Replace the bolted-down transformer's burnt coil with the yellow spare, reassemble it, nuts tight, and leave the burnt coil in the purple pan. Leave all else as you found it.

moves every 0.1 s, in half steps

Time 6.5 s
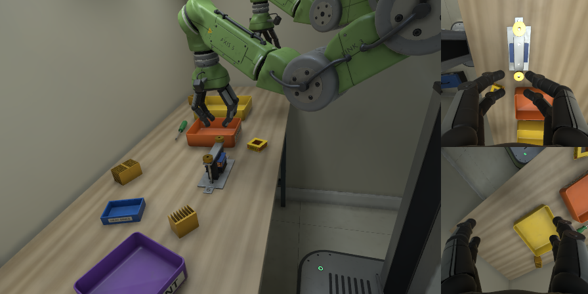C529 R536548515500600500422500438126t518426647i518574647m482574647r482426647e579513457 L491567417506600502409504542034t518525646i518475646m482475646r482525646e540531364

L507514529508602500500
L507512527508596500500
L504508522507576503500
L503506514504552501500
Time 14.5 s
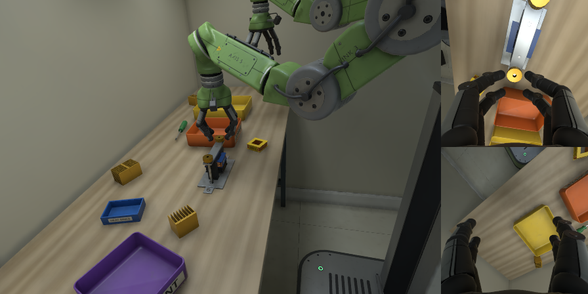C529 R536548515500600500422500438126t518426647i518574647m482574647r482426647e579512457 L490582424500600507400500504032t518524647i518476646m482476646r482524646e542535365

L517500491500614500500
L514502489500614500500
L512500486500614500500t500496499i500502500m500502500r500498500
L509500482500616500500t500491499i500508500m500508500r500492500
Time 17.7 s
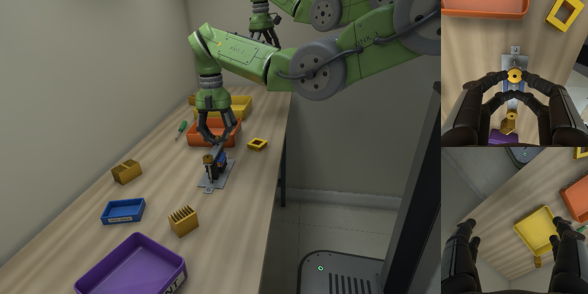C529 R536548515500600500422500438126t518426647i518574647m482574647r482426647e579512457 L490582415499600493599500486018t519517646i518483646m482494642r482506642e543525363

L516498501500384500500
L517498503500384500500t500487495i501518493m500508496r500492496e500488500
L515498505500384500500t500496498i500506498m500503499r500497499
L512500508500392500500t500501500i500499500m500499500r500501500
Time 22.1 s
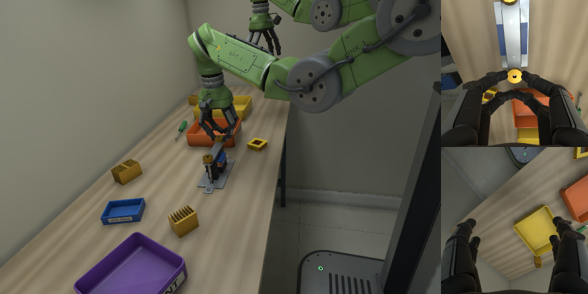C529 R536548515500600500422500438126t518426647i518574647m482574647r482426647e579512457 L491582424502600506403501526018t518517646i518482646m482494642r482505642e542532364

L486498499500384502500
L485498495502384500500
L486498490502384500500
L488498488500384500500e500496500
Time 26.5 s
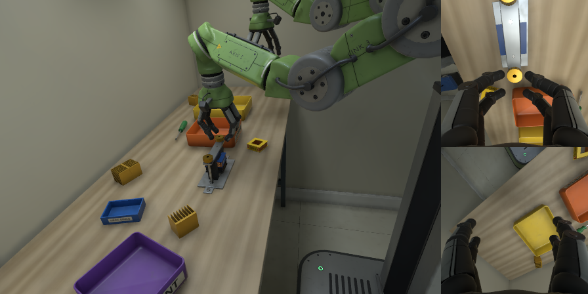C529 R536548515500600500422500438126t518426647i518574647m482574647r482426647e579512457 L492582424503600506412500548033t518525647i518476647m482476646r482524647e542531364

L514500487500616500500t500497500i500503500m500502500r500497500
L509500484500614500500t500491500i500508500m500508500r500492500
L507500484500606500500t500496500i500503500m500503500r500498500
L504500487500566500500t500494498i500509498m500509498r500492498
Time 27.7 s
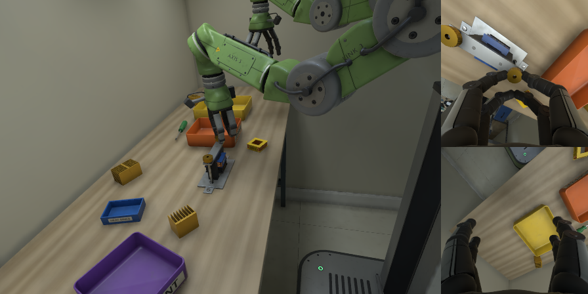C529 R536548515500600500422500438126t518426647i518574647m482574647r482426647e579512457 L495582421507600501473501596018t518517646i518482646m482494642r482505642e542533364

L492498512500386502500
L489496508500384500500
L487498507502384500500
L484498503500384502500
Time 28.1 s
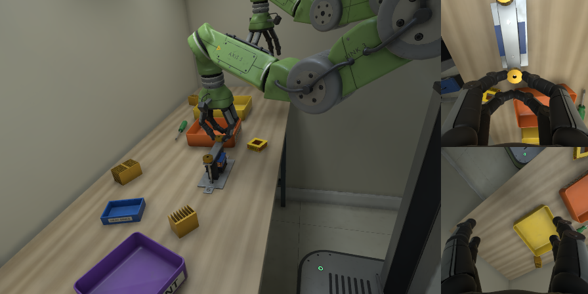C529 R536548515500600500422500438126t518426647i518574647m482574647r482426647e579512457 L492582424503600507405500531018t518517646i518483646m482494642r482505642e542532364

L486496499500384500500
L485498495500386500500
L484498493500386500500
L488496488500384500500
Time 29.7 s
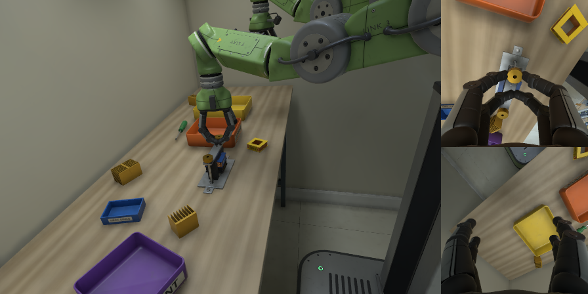C529 R536548515500600500422500438126t518426647i518574647m482574647r482426647e579512457 L491582415501600493600500506018t518517646i518483646m482494642r482505642e543518363

L517498503500384500500
L516498507500384500500t500491497i500513495m500506497r500494497
L514498510500384500500t500501500i500501500m500501500r500499500
L510498508500410500500i500499500m500499500r500501500
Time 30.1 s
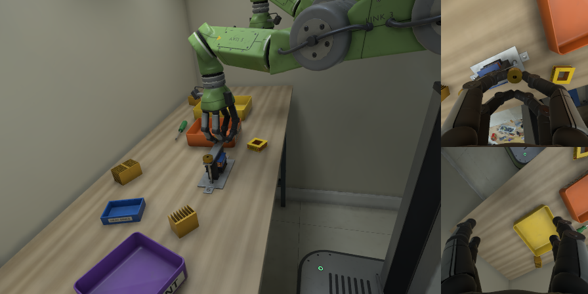C529 R536548515500600500422500438126t518426647i518574647m482574647r482426647e579512457 L494582417506600495559500581020t518518646i518482646m482494642r482506643e543513364

L505498503500458500500t500502500i500499500m500499500r500501500
L499498496502516500500t500502500i500499500m500498500r500502500
L496498489502572500500t500503500i500498500m500497500r500503500
L491498485500606500500t500504500i500495500m500489502r500511502
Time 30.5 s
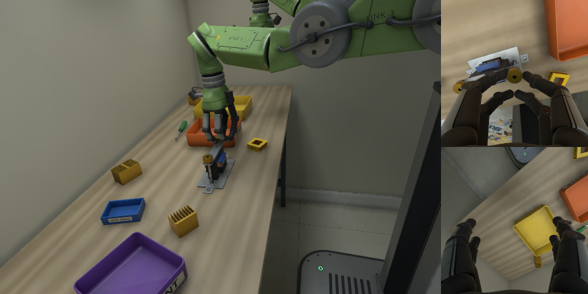C529 R536548515500600500422500438126t518426647i518574647m482574647r482426647e579512457 L494582417506600496564500577025t518521646i518480647m482491643r482508643e543513363

L487498486500616502500i500494500m500488503r500513503
L486498490500618502500t501502500i500497500m500489503r500512503
L485498495500618500500m500493502r500508502
L484498499500618500500i500501500m500495501
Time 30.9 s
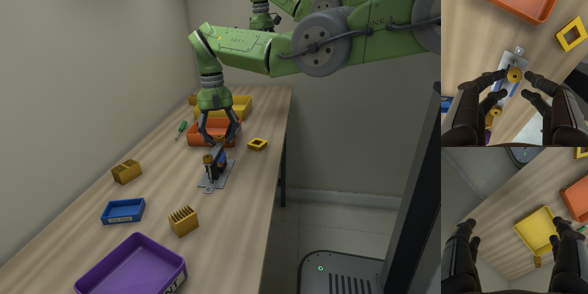C529 R536548515500600500422500438126t518426647i518574647m482574647r482426647e579512457 L491581415501600493599500510033t518524646i518475647m482480646r482520646e543516363

L484500503500618500500
L487498507500616500500
L489498508500616500500r500501500
L492500510500618502500
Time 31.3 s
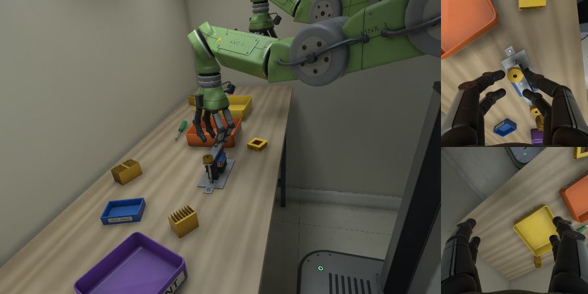C529 R536548515500600500422500438126t518426647i518574647m482574647r482426647e579512457 L487581417495600495562500422032t519524646i518476647m482476646r482523646e543520363

L494498513500618502500
L499498514500616500500
L501498516500616500500
L505500515500618500500
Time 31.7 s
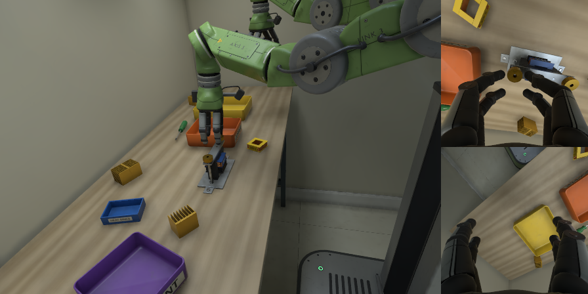C529 R536548515500600500422500438126t518426647i518574647m482574647r482426647e579512457 L486581421493600501478500402032t519524646i518476647m482476646r482524646e543524363

L508500513500618500500
L514500510500618500500
L516500507500616500500
L517500505500616500500
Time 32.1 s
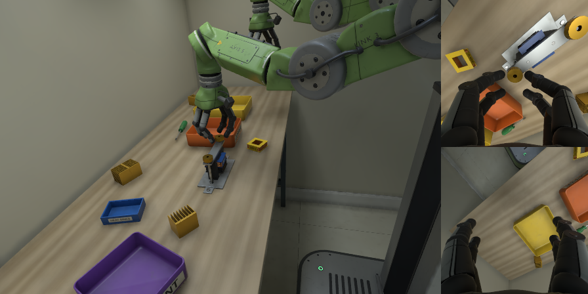C529 R536548515500600500422500438126t518426647i518574647m482574647r482426647e579512457 L488582424497600506410500456032t519524646i518476647m482476646r482524646e543526364

L518500501500618500500
L518500497502618500500t500495500i500506500m500505500r500495500
L517500493502616500500t500489500i500511500m500510500r500489500
L513498492500590500500t500496499i500506498m500506499r500494499
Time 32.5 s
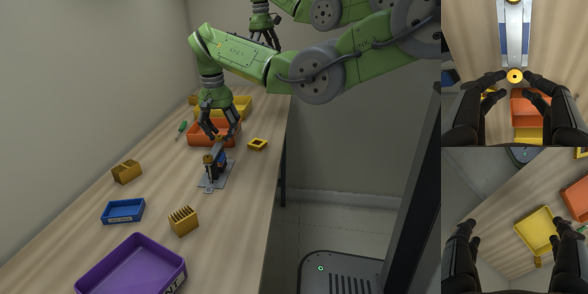C529 R536548515500600500422500438126t518426647i518574647m482574647r482426647e579512457 L492582424503600507409500542023t519519647i518480647m482480646r482520647e543528364

L507498495500544500500t500499500i500501500m500501500r500499500
Lm500503500r500497500
Lt500495499i500507498m500505499r500494499
Lt500488496i500517494m500515495r500484494
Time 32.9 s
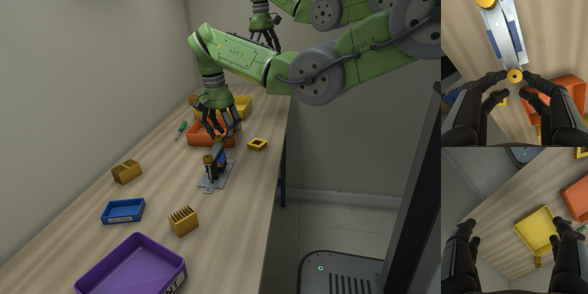C529 R536548515500600500422500438126t518426647i518574647m482574647r482426647e579512457 L493582424504600506419500559022t519519647i518481647m482485646r482515646e542528364

L498500498500474500500t500482493i500526489m500521490r500478490
L490498502500428500500i500525489m500518491r500482491
L486498503500398500500t500482492i500526488m500514493r500487493
L486498499500390500500r500487494
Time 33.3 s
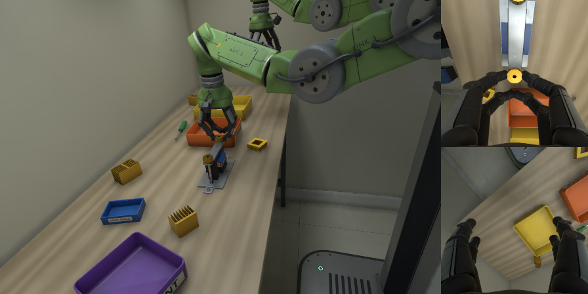C529 R536548515500600500422500438126t518426647i518574647m482574647r482426647e579512457 L491582424502600507401500517018t519517646i518483646m482494642r482505642e542527364

L485498497500390500500
L484498493500388500500
L488498490500388500500
L490498488500388500500
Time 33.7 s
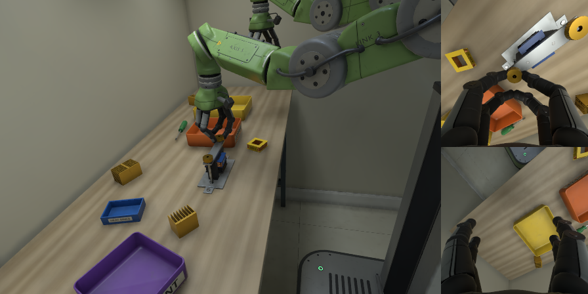C529 R536548515500600500422500438126t518426647i518574647m482574647r482426647e579512457 L488582423496600506422500437018t519517646i518483646m482494643r482505643e543525363

L491498485500388500500
L495498483500388500500
L499498482500390500500
L501498482500390500500
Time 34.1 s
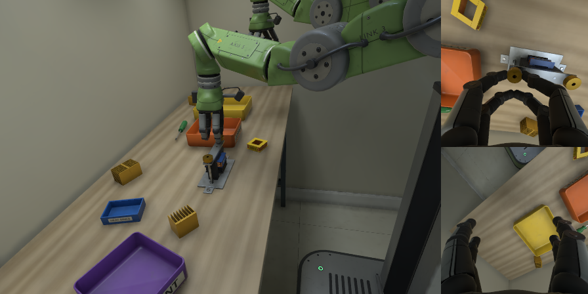C529 R536548515500600500422500438126t518426647i518574647m482574647r482426647e579512457 L486582420493600501495500400018t519517646i518483646m482494643r482505643e543521363

L505498483500388500500e498490502
L507496484500388500500
L510494486500388500500
L514492487500388500500
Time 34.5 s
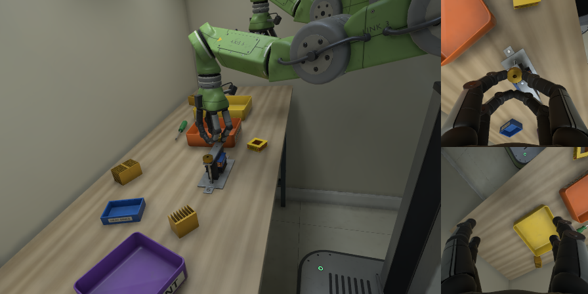C529 R536548515500600500422500438126t518426647i518574647m482574647r482426647e579512457 L487582417495600495572500430018t519517646i518483646m482494643r482505643e543518363

L515492491500388500500
L515490493500388500500
L517494495500388500500
L518494499500388500500
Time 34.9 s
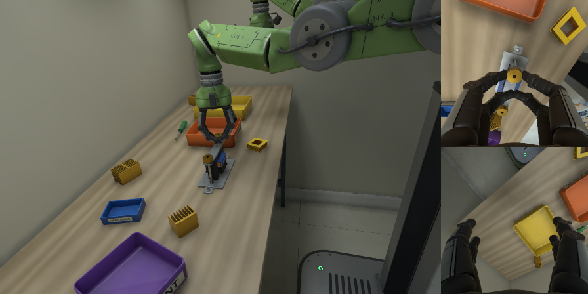C529 R536548515500600500422500438126t518426647i518574647m482574647r482426647e579512457 L491580415501600493600500508018t519517646i518483646m482494643r482505643e543513363

L514496501500414500500
L506498501502458500500
hold
hold
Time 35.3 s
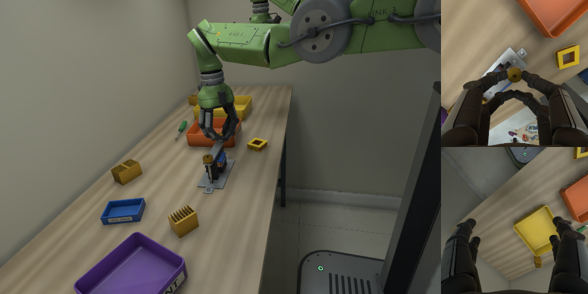C529 R536548515500600500422500438126t518426647i518574647m482574647r482426647e579512457 L492580416504600494589500546018t519517646i518483646m482494643r482505643e543511363

hold
hold
hold
L507486495500510500500e506504497
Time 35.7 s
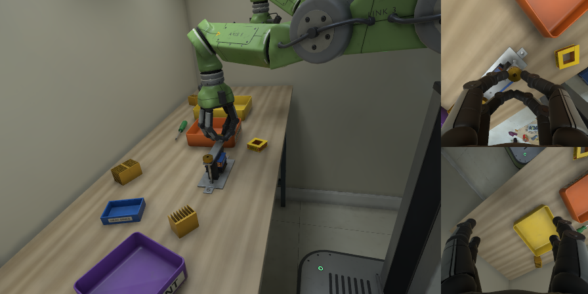C529 R536548515500600500422500438126t518426647i518574647m482574647r482426647e579512457 L492580416504600494589500546018t519517646i518483646m482494643r482505643e543511363

Re498498500 L513474492500526500500e511512492
L519478490502556502500
L524490487504586501500
L528496485504602499500
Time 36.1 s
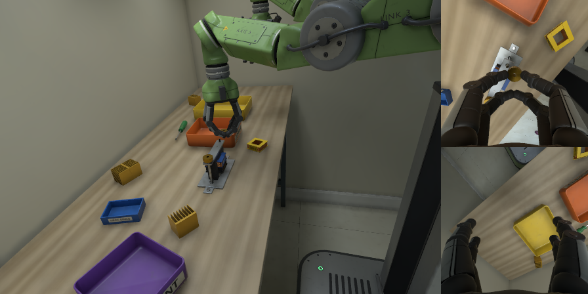C529 R536548515500600500422500438126t518426647i518574647m482574647r482426647e579512457 L495576415501600495599500516018t519517646i518483646m482494643r482505643e547514360

L530498484502606500500
L532500484500606502500
L532500484500606502500
L530502484498606502500
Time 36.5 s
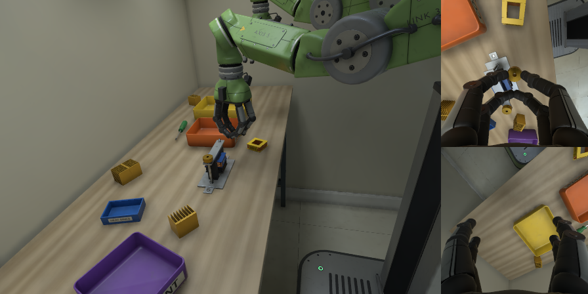C529 R536548515500600500422500438126t518426647i518574647m482574647r482426647e579512457 L502576411496600498574501432018t519517646i518483646m482494643r482505643e554518353

L528506485496606503500
L526512485497604505500
L524524487497594505500
L519558490496562503500
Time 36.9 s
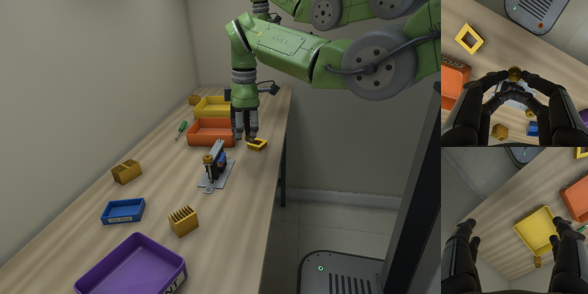C529 R536548515500600500422500438126t518426647i518574647m482574647r482426647e579512457 L507578409492600500514501401018t519517646i518483646m482494643r482505643e559523347

L513590492498530500500t500487495i500520492m500510495r500490495
L507590495t500495499i500507498m500504499r500497499
L504572497t500501500i500499500m500499500r500501500
L502548498500500502500t500501500i500499500m500499500r500501500
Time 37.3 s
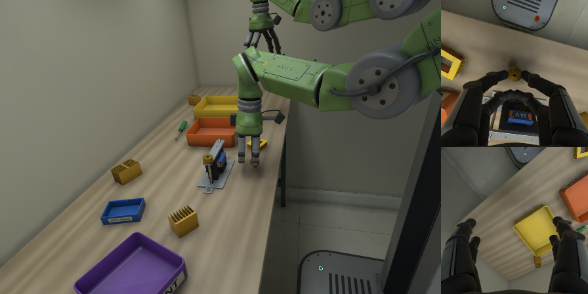C529 R536548515500600500422500438126t518426647i518574647m482574647r482426647e579512457 L509596408492600500492499400019t519518647i518482647m482493643r482505643e560529346

L502528498t500502500i500498500m500498500r500502500
Li500498500m500498500r500502500
L502502498t500505500i500495500m500492501r500508501
Lt500507499i500492500m500488502r500514502
